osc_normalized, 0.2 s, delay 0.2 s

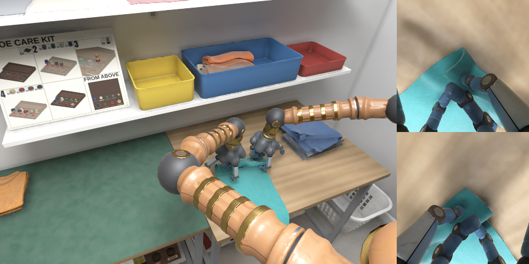R 802 -62 32, 16 5 -99, -99 2 -16, 35, tips 0 -10 179, 139 0 161, 0 45 179, 22 0 138. L 801 96 32, 16 -6 -99, 99 -3 16, 37, tips 0 10 179, 140 0 161, 0 -47 179, 23 0 138. Base. Camera 85 512 920, 72 -27 -64, -35 -94 1

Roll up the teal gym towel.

[-0.036, 0.002, 0.042, 0.000, 0.033, 0.000, 0.62, 0.000, 0.000, 0.000, 0.000, 0.000, 0.000, 0.000, 0.000, 0.000, 0.000, 0.000, 0.000, 0.000, 0.000, 0.000, 0.000, 0.000, 0.000, 0.62, 0.000, 0.000, 0.000, 0.000, 0.000, 0.000, 0.000, 0.000, 0.000, 0.000, 0.000, 0.000, 0.000, 0.000, 0.000]
